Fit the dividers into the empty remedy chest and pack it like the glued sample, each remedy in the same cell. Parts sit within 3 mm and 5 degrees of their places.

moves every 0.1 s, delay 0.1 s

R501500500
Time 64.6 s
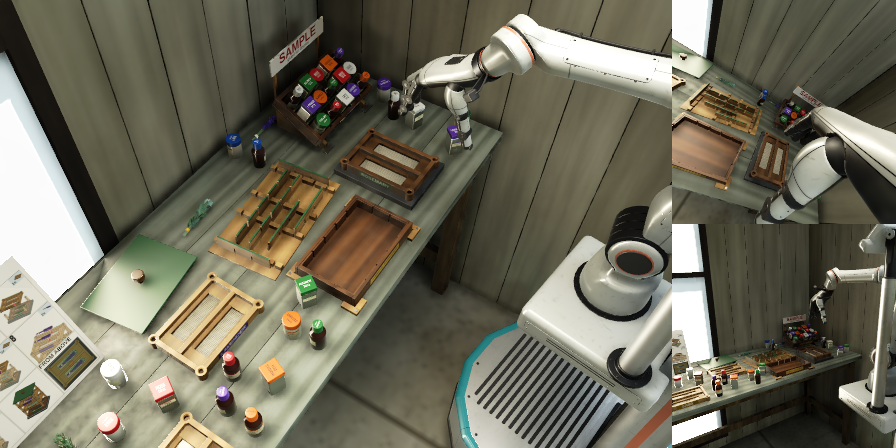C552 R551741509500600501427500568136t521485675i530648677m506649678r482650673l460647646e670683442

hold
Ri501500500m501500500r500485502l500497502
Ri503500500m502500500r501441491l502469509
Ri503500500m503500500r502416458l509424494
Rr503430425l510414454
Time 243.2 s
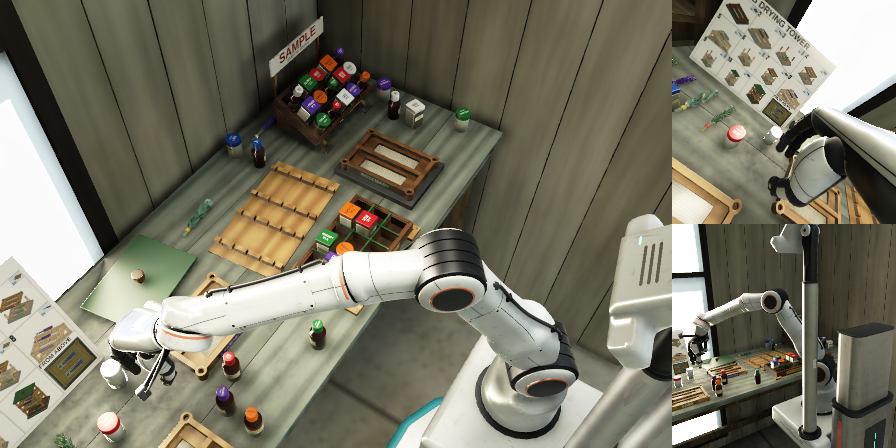C552 R406790389501600500413501549045t521533677i534600678m509600678r486557594l469555585e538697383

R462501468500498502500
R465504471
R474513477500499501500
R483522485
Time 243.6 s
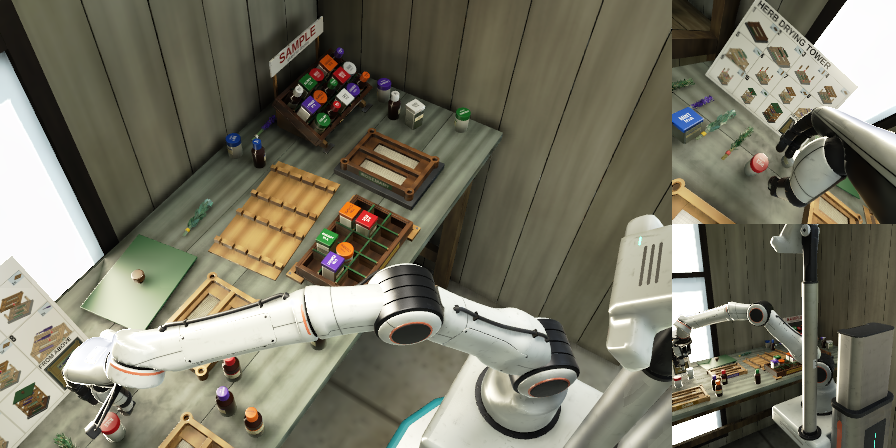C552 R389792375501600501412500547045t521533677i534600678m509600678r486557594l469555585e524710377

R491521493
R498514499
R501505501
R502501501
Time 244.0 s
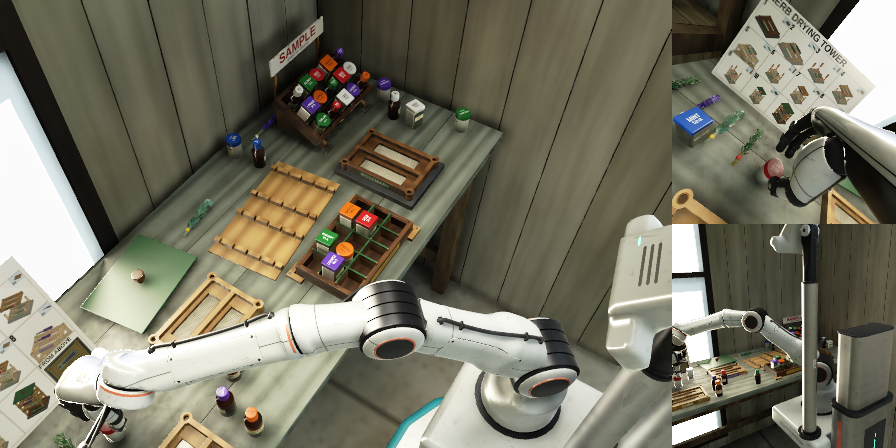C552 R385801372501600501412500547045t521533677i534600678m509600678r486557594l469555585e518717375

hold
hold
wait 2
R502498501
hold
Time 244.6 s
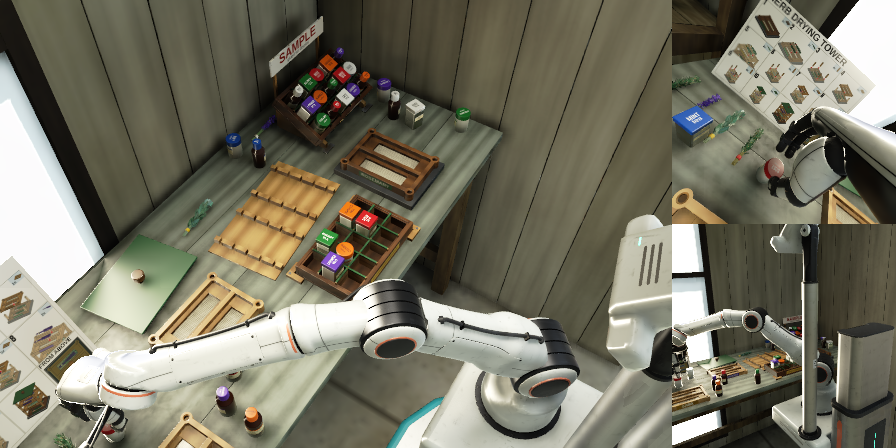C552 R386801372500600501412500547045t521533677i534600678m509600678r486557594l469555585e518717375

hold
hold
R501501501
R502505501
R502510501
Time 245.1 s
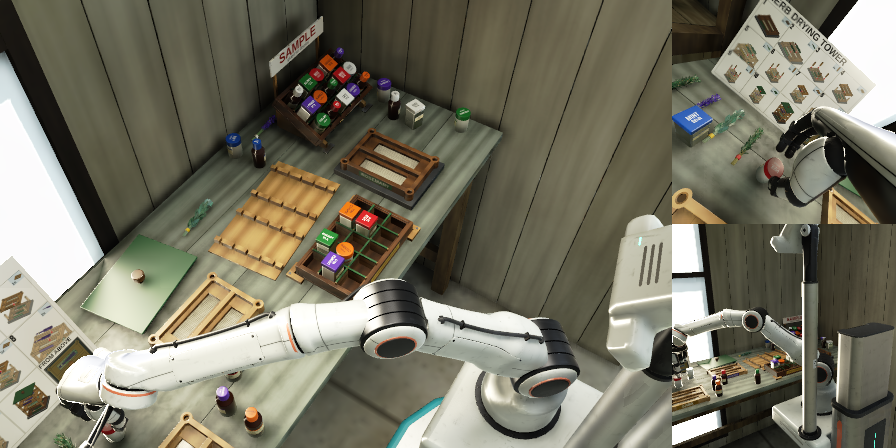C552 R386801372500600501412500547045t521533677i534600678m509600678r486557594l469555585e518717375

R502512500
R502510500
R501507500
hold
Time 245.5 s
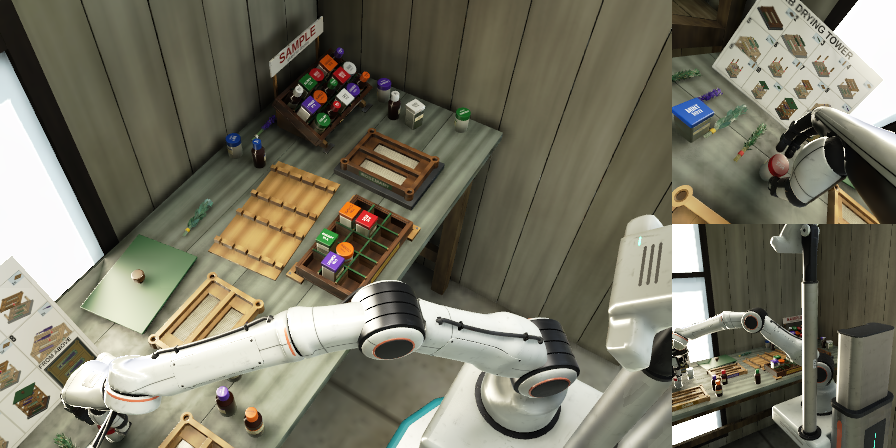C552 R386806372500600501412500547045t521533677i534600678m509600678r486557594l469555585e518718375

hold
hold
Rt500506500i500496500m500494500
R502499500
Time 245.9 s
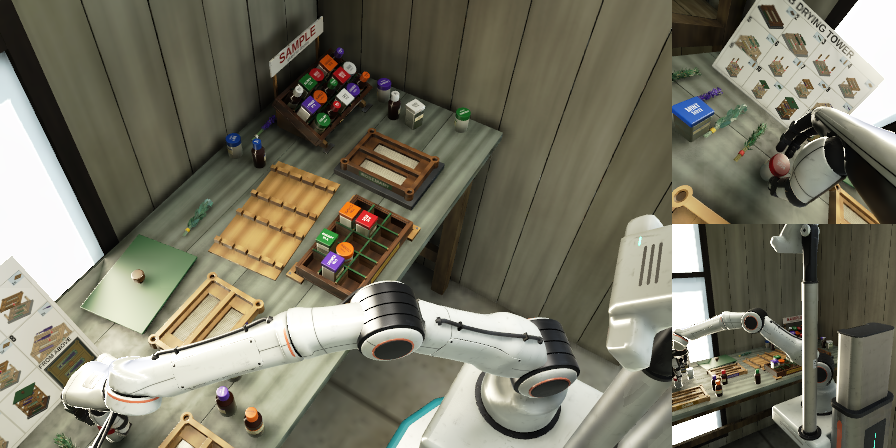C552 R386807372500600501412500547045t521533677i534600678m509600678r486557594l469555585e518718375

Rt500505500i500496500m500494500
Rt500499500i500496500m500494500
Rt500499500i500496500m500499500
Ri500495500
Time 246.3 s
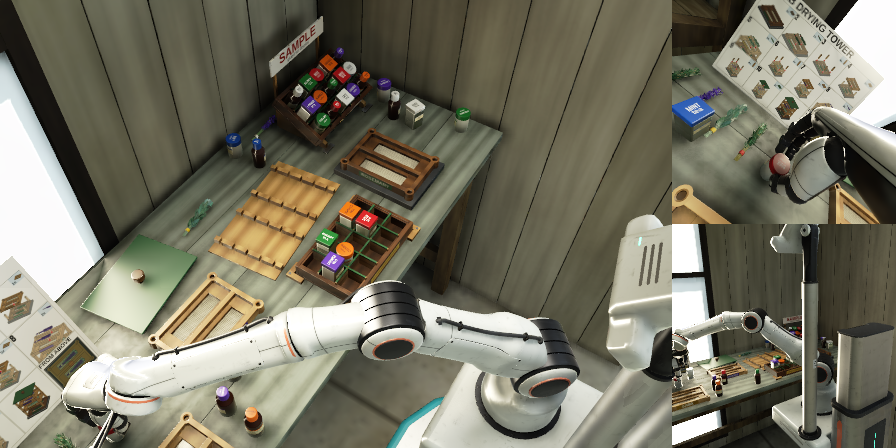C552 R386807372500600501412500547035t521537677i534594678m509593679r486557594l469555585e518718375

Ri500495500m500501499
Rt501505499i500499500m500496499r500500499
Rt501512498i499497499m500493498r500500496l501501497
Rt502519495i498494497m500491497l501501496
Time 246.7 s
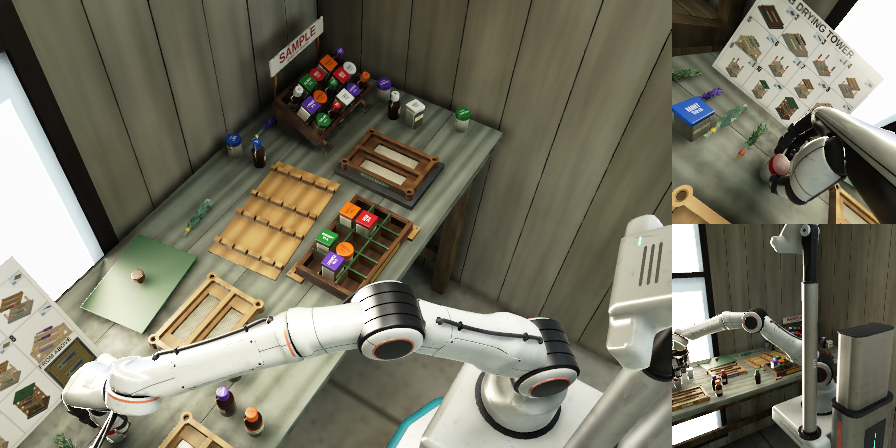C552 R386807372500600501412500547034t521536677i534592678m509592678r486557593l469556584e518718375

R501496501t501513497i499495498m500494498r500500496
R501491501r500500496l501501496
R501483501r500500496
R501476500r500501496l501501497
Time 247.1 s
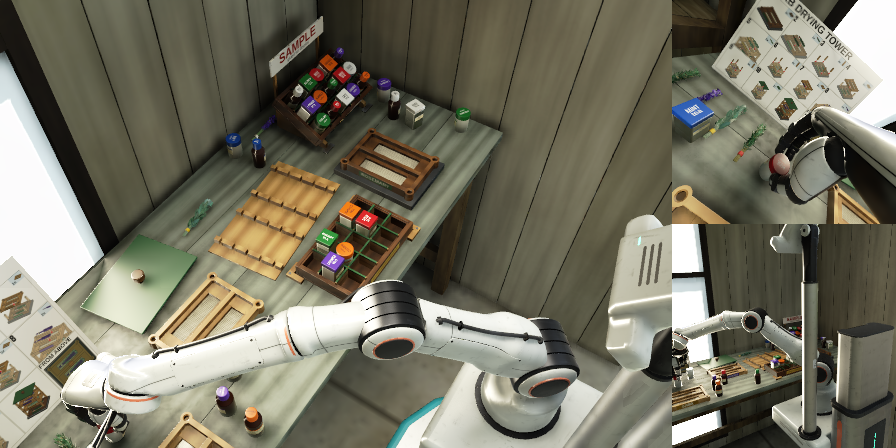C552 R386805372500600501412500547032t522538676i534592678m509591678r486557588l470557579e518718375

R501475500t500512497i499494499m499493498r500501496l500501497
R502480500t501514496i499493498m499492497r500501496l500501497
R502488500t501516496i499492498r500501496l500501497
Rt501517496m500491497l500501497
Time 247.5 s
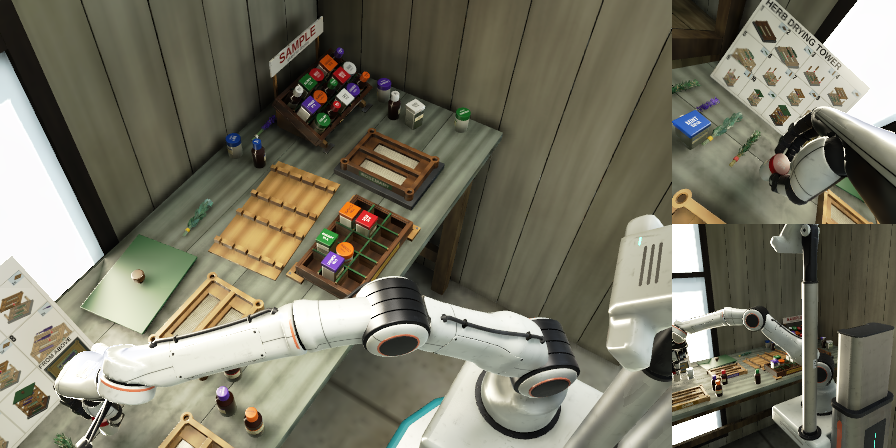C552 R386796372500600501412500547032t522538676i534592678m509591678r486558583l470558575e519716375

R501498500r499501497
Rr499502498
hold
R502495501
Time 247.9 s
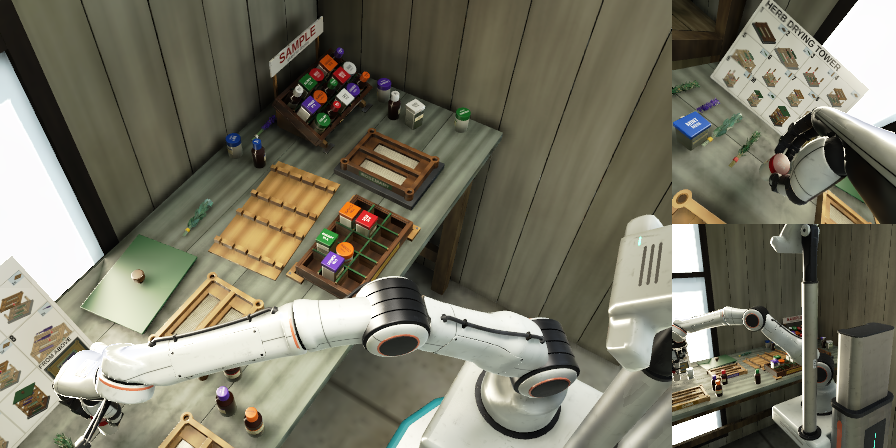C552 R386796372500600501412500547031t522539676i534592678m509591678r486560580l469559573e519716375

R502488501
R505478505
R511469511
R520470520
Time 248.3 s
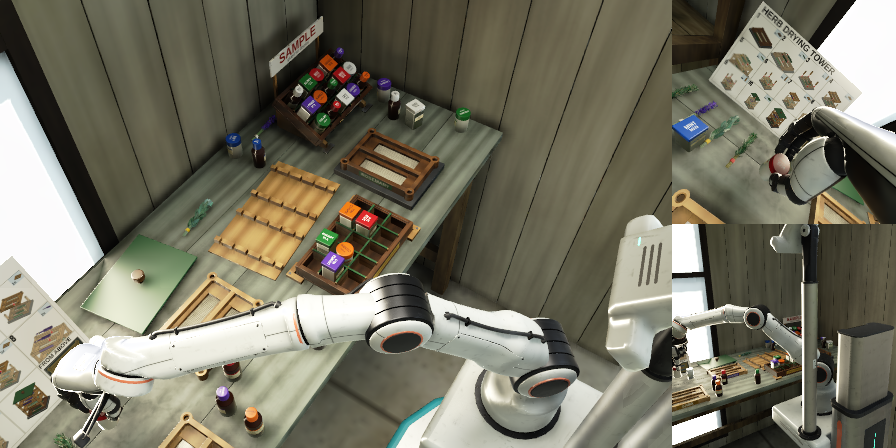C552 R387790374500600501412500547031t522539676i534592678m509591678r486560580l469559573e521714376

R530479530500501500500
R537489537
R539495540500501499500
R540498541
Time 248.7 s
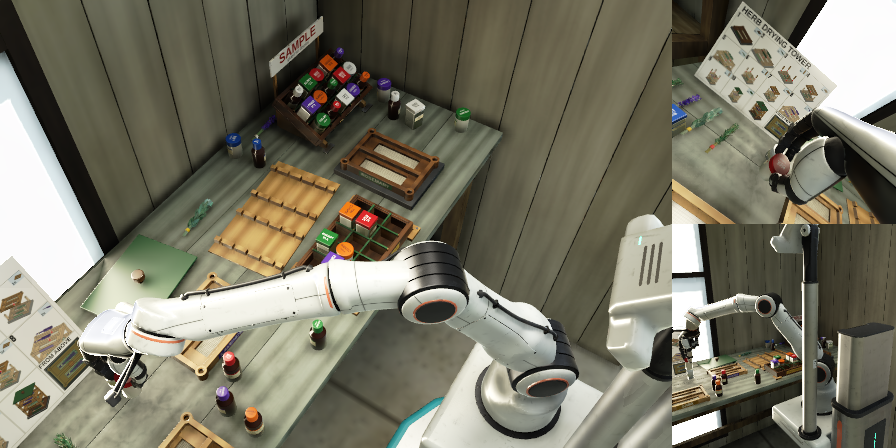C552 R400782387499600501412499548031t522539676i534592678m509591678r486560580l469559573e532701381

R540499541500501499500
R540498540500502499500
R540498540
R540499540
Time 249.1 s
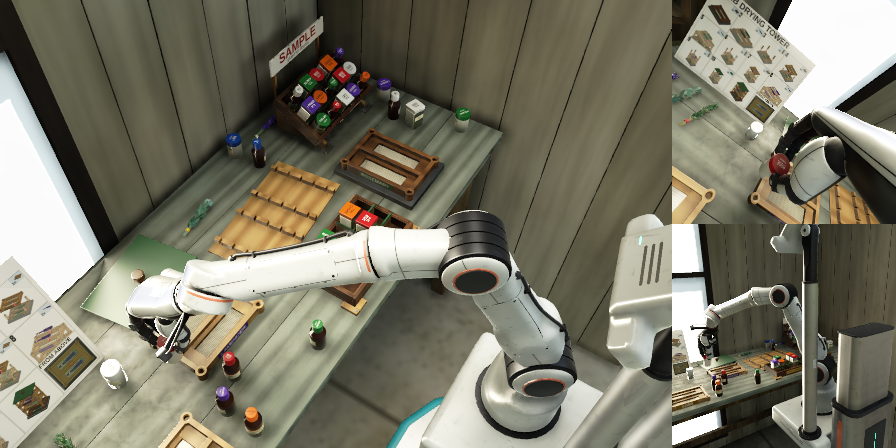C552 R417782405500600501413499549031t522539676i534592678m509591678r486560580l469559573e547691387

R539499540500501499500
R539499540
R539498540501501499500
R539498540501502499500
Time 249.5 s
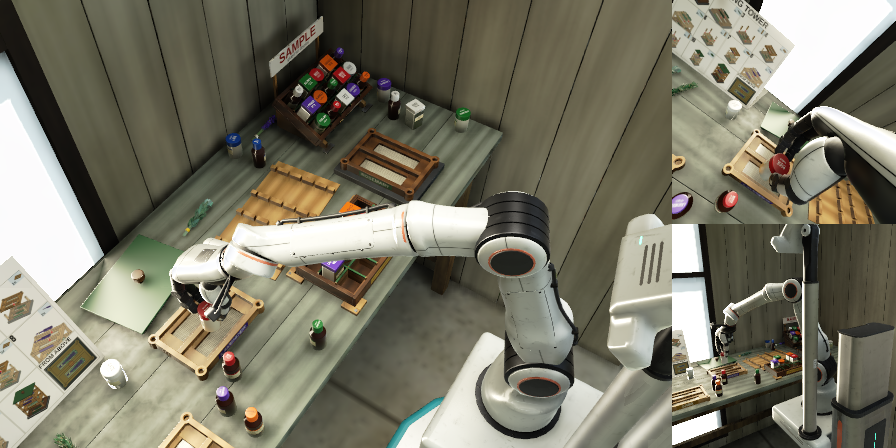C552 R435782423500600500413500550031t522539676i534592678m509591678r486560580l469559573e561686391

R539498540
R539499540500501499500
R539499541500501499500
R539499540t500516496m500491496r500501499
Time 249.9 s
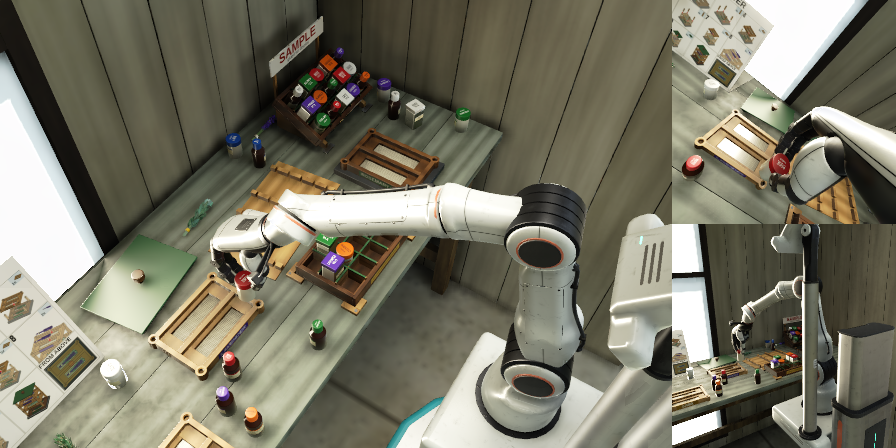C552 R451782441500600500414500552031t522539676i534592678m509591678r486560580l469559573e572683392

R539499540501501499500
R539499540501502499500
R539499540
R538498540500501499500
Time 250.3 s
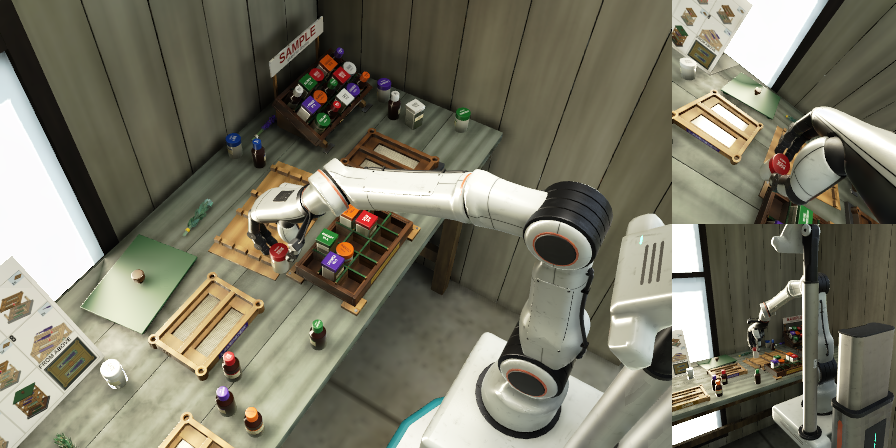C552 R469782459500600501415500553031t521539676i534592678m509591678r486561579l469559573e580682392

R538499540500501499500
R539499540
R539499540501501499500
R536502538
